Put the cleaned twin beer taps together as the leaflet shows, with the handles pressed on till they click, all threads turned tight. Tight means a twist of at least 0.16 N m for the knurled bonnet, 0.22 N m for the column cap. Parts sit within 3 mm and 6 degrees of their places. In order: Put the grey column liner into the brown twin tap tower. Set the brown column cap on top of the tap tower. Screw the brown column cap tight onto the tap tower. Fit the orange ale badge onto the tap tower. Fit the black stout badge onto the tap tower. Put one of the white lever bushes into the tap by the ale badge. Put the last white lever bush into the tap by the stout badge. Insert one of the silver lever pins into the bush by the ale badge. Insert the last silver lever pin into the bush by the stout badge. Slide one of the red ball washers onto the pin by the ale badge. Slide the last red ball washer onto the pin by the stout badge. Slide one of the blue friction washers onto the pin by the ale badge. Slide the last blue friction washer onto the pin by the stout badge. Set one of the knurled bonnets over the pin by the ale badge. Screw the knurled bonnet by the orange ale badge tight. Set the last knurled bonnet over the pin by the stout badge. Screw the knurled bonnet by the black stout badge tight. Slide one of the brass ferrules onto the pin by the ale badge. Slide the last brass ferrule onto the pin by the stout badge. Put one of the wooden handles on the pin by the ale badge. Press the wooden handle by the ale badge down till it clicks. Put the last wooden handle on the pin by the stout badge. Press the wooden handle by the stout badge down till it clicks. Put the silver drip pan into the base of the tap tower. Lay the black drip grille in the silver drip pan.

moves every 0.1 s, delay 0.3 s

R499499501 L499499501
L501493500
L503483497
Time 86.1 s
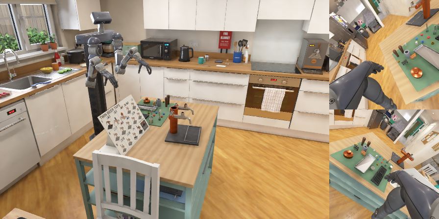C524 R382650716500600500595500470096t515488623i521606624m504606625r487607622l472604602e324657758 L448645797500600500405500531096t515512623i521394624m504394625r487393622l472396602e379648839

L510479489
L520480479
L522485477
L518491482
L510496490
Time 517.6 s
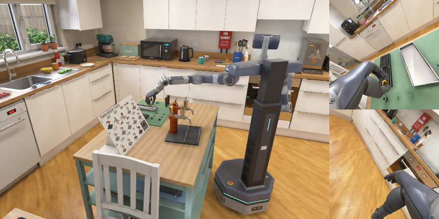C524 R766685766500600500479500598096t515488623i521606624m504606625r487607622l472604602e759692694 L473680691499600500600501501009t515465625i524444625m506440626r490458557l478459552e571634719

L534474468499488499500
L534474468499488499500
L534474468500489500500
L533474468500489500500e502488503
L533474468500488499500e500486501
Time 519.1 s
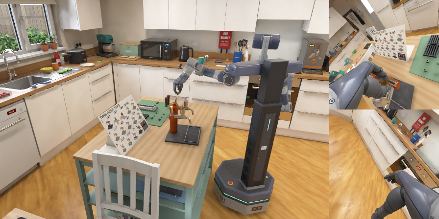C524 R766685766500600500479500598096t515488623i521606624m504606625r487607622l472604602e759692694 L528637641500600500578500562008t515465625i523443625m506440625r490457556l478458551e573614721

L507508492500498499500
hold
hold
L501500499
hold
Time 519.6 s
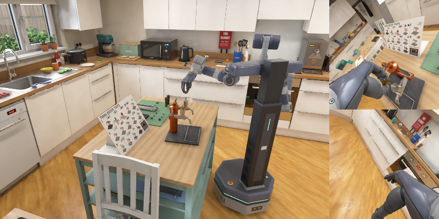C524 R766685766500600500479500598096t515488623i521606624m504606625r487607622l472604602e759692694 L538634633500600500571500571009t514466624i524444625m506440625r490457556l478458551e570613718

L501503500
L501507502500499500500
L501510502
L501511501
L501509499
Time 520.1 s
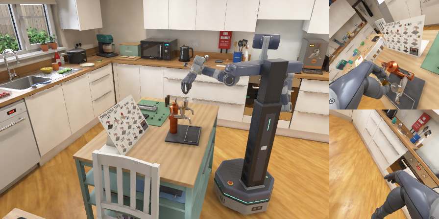C524 R766685766500600500479500598096t515488623i521606624m504606625r487607622l472604602e759692694 L538635633500600500571500571009t514466624i524444625m506440625r490457556l478458551e571614719

L501507499
L500505499
L500502499
hold
hold
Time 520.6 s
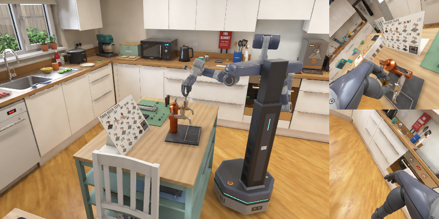C524 R766685766500600500479500598096t515488623i521606624m504606625r487607622l472604602e759692694 L539641634500600500570500571009t514466624i524444625m506440625r490457556l478458551e571618720

L501505499
L501511499
L501512499
L500511499
L500509499e502502502
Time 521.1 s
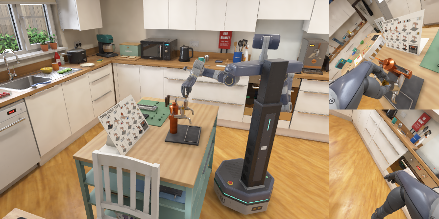C524 R766686766500600500479500598096t515488623i521606624m504606625r487607622l472604602e759692694 L538643633500600500570500571009t514466624i524444625m506440625r490457556l478458551e571619720

L501507499
L501503499
L501501499
hold
hold
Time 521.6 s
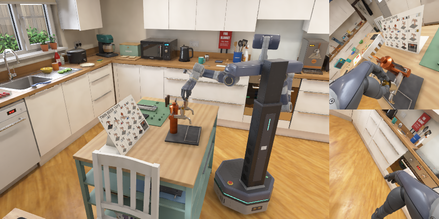C524 R766686766500600500479500598096t515488623i521606624m504606625r487607622l472604602e759692694 L538648633500600500570500571009t514466624i524444625m506440625r490457556l478458551e572621721

Lt500494498m500505498
Lt500498500i500501500m500502500
Lt500501500i500499500m500499500
Lt500502500i500498500m500498500
Lt500503500i500496500m500496500
Lt500504500i500495500m500496500
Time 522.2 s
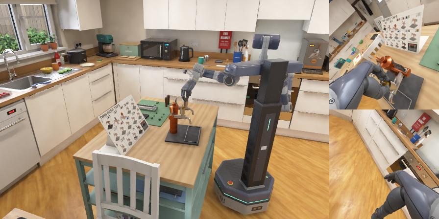C524 R766685766500600500479500598096t515488623i521606624m504606625r487607622l472604602e759692694 L539648633500600500570500571011t514467625i524444625m506439626r490457556l478458551e572621721

Lt500511500i500486500m500488500r500502504l500502504
Lt501515500i500482500m500485500r500501504l500501503
Lm501489500r500502507l501502506
hold
Lr500500504l500500503
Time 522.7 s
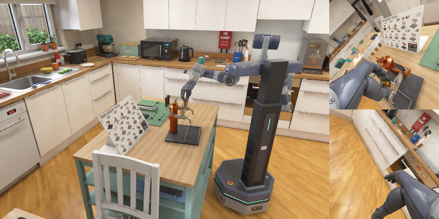C524 R766686766500600500479500598096t515488623i521606624m504606625r487607622l472604602e759692695 L539648633500600500570500571033t514477625i524430625m506427626r490459559l478460553e572621721

Lr500500502l500500502
Lr500500502l500500502
Lr500500502
Lr500500502
Li499500500
L500498500
L500488502
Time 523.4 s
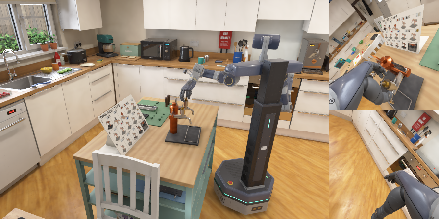C524 R766685766500600500479500598096t515488623i521606624m504606625r487607622l472604602e759692695 L539648633500600500570500571047t515485625i524422625m507422626r490459566l478461559e572621721

L498479506500501500500
L493485522500502500500
L488497539501503500500
L485507546500504500500e528516526
L485514546500504500500e530520525
L486517546500504500500e531521522
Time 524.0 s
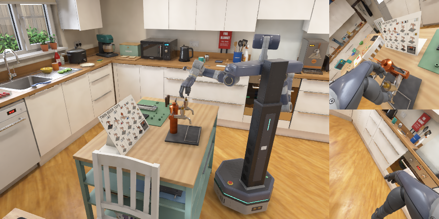C524 R766685766500600500479500598096t515488623i521606624m504606625r487607622l472604602e759692694 L536642641500600500572500570047t515485625i523422625m507422626r490459566l478461559e577621726

L486517545501504500500
L485517545501504500500
L485517546500503500500
L485516546500503500500e524516509
L485516546501504501500e523512508
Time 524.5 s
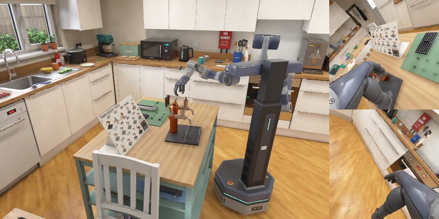C524 R766686766500600500479500598096t515488623i521606624m504606625r487607622l472604602e759692694 L527650667500600500577500564047t515485625i523422625m507422626r490459566l478461559e593633737

L485516545501504501500e518511505
L486517545500504500500e515511503
L485517546500504500500
L485516546501504500500
L485516546501504500500
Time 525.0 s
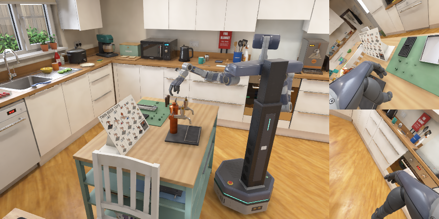C524 R766686766500600500479500598096t515488623i521606624m504606625r487607622l472604602e759692694 L518660693500600500581500559047t515485625i523422625m507422626r490459566l478461559e604640741

L485516545500504500500e503504500
L485516545500504501500e500503499
L485516545501504501500e496502498
L486516543501503500500e493501497
L487517540500503500500e491499497
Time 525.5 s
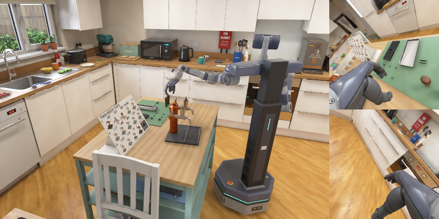C524 R766686766500600500479500598096t515488623i521606624m504606625r487607622l472604602e759692694 L510669720500600500585500552047t515485625i523422625m507422626r490459566l478461559e606644740

L491517527
L496515513501502500500
L499509504
hold
hold
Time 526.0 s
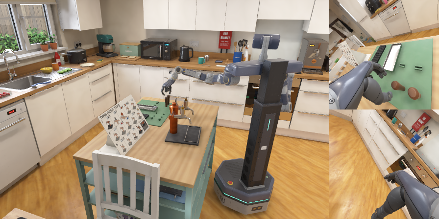C524 R766686766500600500479500598096t515488623i521606624m504606625r487607622l472604602e759692694 L503679740500600499588500548047t515485625i523422625m507422626r490459566l478461559e602644739

hold
L500506499
L499514499
L499517499
L500517499
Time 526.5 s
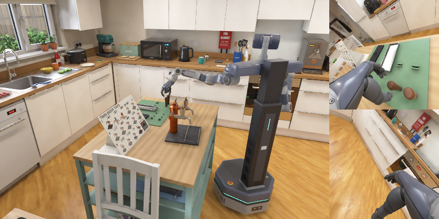C524 R766686766500600500479500598096t515488623i521606624m504606625r487607622l472604602e759692694 L503681740500600500588500547047t515485625i523422625m507422626r490459566l478461559e602645738

L501516499
L501513499500500501500
L500507499
hold
hold
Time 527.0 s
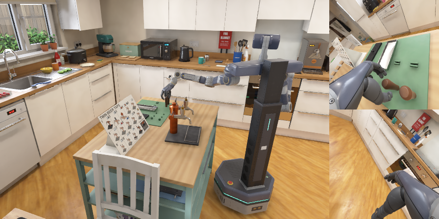C524 R766686766500600500479500598096t515488623i521606624m504606625r487607622l472604602e759692694 L502690740500600500588500547047t515485625i523422625m507422626r490459566l478461559e603650737

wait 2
Lt500495500i500504501m500505500
hold
Lt500495500i500505500m500506500
Lt500495500i500507500m500506500
Lt500495500i500507500m500506500
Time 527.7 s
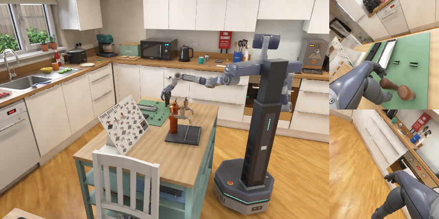C524 R766686766500600500479500598096t515488623i521606624m504606625r487607622l472604602e759692694 L502691740499600500588501547043t515483625i523424626m507425626r490459566l478461559e603651737

Lt500495500i500506500m500506500
Lt500495500i500507500m500506500
Lt500495500i500507500m500506500
Lt500499500i500506500m500501500
Lt500494499i500502499m500502499
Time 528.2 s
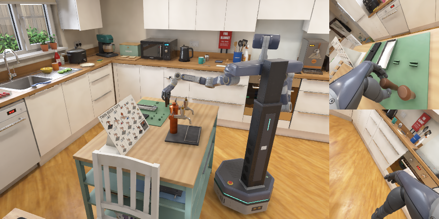C524 R766686766500600500479500598096t515488623i521606624m504606625r487607622l472604602e759692694 L502691740499600500588501547027t515475625i523433626m507434626r490459566l478461559e603651737

Lt501487497i499504498m499505498r500500498l501500499
Lt502480494i499507497m499508496r500500497l501500497
Lt502481494i499509497m499509496
Lt501481495i499510497m500510496r500500497
Lr500500497l501500498
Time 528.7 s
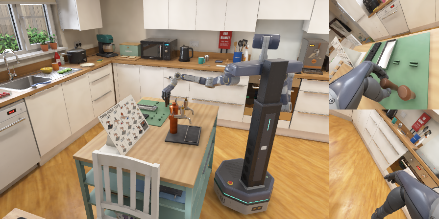C524 R766686766500600500479500598096t515488623i521606624m504606625r487607622l472604602e759692694 L502691740499600500588501547023t515474625i524436626m506436626r490459565l479461559e603651737

Li498510497l501499498e498504498
Lr500500497l500499498e496512493
Le494514491
Lt502481495r500500497l500500498e494514490
L501496499e494510492
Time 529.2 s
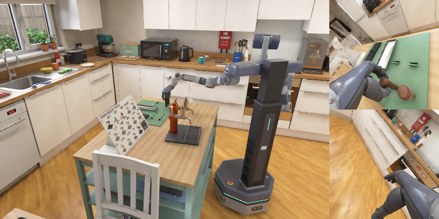C524 R766686766500600500479500598096t515488623i521606624m504606625r487607622l472604602e759692694 L502691741499600500588501547022t515473625i524436626m506436625r490460561l479460555e602653735

L501483499r500499498l500499498e495499498
L501470496500499500500
L503459486500498500500
L505455474500497500500r499499499l500499499
L507459464500495500500
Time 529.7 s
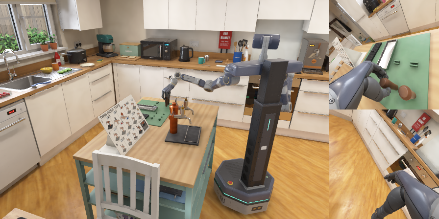C524 R766685766500600500479500598096t515488623i521606624m504606625r487607622l472604602e759692694 L502686740499600500588501547022t515473625i524436626m506436625r490459558l479459552e600655733

L508464458500494499500
L508466456500494499500r500499499e495488503
L508467455500494500500
L508468456500494500500
L508467455500494500500
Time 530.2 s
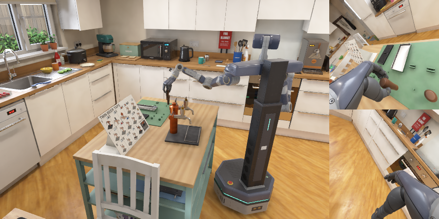C524 R766686766500600500479500598096t515488623i521606624m504606625r487607622l472604602e759692694 L506665723500600500584500554022t515473625i524436626m506436625r490458557l478458551e597649735

L508467455500494500500
L509467455500494500500
L509467456500494500500e483480495
L508467456499494500500e481477493
L508468455499494499500e478477489
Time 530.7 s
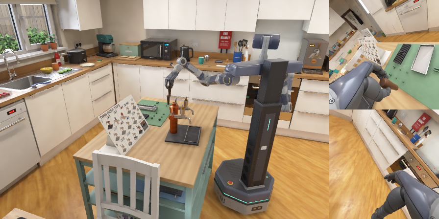C524 R766685766500600500479500598096t515488623i521606624m504606625r487607622l472604602e759692694 L510647699499600500577500564022t515473625i524436626m506436625r490458556l478458551e589641733

L508468455500493500500e478476487
L508467455500494500500
L509468455500494500500
L509470454500493500500
L509472453500493500500
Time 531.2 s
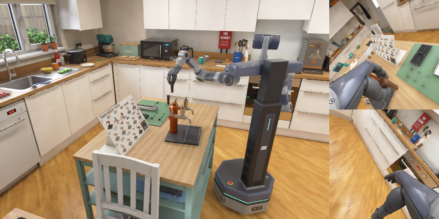C524 R766686766500600500479500598096t515488623i521606624m504606625r487607622l472604602e760693695 L515629674499600500569500573022t515473625i524436626m506436625r490458556l478458551e577627726

L509475451500494500500
L510479449499494500500e483477473
L510483448499493500500e481487467
L510486447500492501500e477496456
L510491446500492501500e479498453
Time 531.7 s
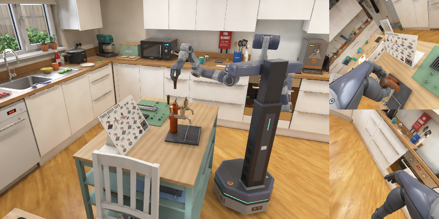C524 R766685766500600500479500598096t515488623i521606624m504606625r487607622l472604602e760692695 L520613648500600500559500581022t515473625i524436626m506436625r490458556l478458551e566614712

L510495445500493500500e485497458
L511497445500493500500
L511499446500492501500
L510501448499493501500
L509504455499494500500
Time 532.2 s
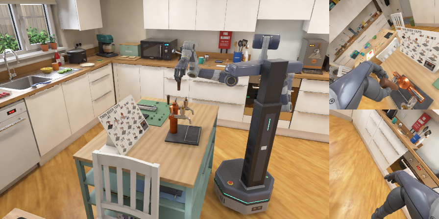C524 R766685766500600500479500598096t515488623i521606624m504606625r487607622l472604602e759692694 L526608615500600500546500589022t515473625i524436626m506436625r490458556l478458551e557611688

L506511471500496500500
L503514486
L502509496
L502502499499499500500
L501499500
